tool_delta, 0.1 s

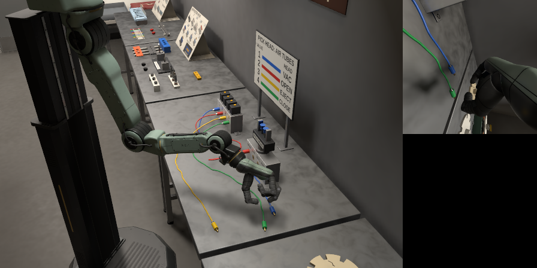R 181 907 983, 9 72 -69, 99 -4 10, 16, tips 22 32 129, 23 81 130, 8 53 90, -14 49 80. Base. Camera 1862, -2 53 85, 100 4 0

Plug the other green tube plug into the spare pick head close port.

R500499528510497509499t500500500i500500500m500500500r500500500 B500500500
